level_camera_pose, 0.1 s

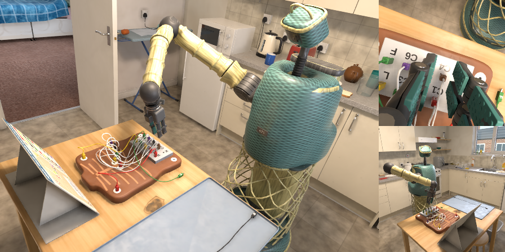R -58 694 1083, 21 95 24, 75 0 -66, 25. Base. Camera 846, 6 51 86, 99 -12 0
R485673521521595524575500434025 B500500500

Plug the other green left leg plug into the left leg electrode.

R491675513530589535576500435025
